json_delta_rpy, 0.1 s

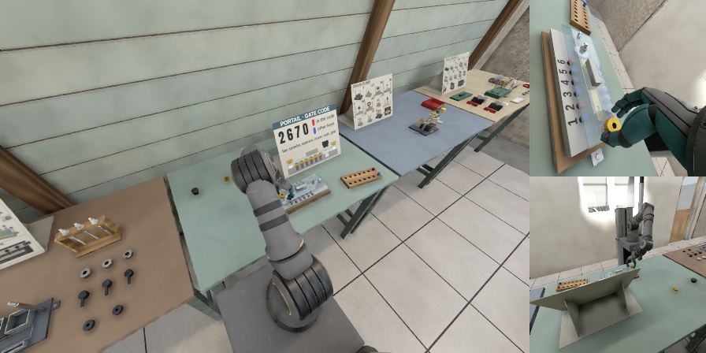R 416 -210 77, 0 0 -100, -82 -57 0, 36, tips 13 15 105, 20 63 105, 5 64 105. Base. Camera 9 120 762, 59 -33 -74, -49 -87 0

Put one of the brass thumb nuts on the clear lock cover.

{"arm": {"position": {"x": 0.6, "y": 0.2, "z": 0.2}, "rotation": {"roll": 0.0, "pitch": 0.0, "yaw": 11.8}}}
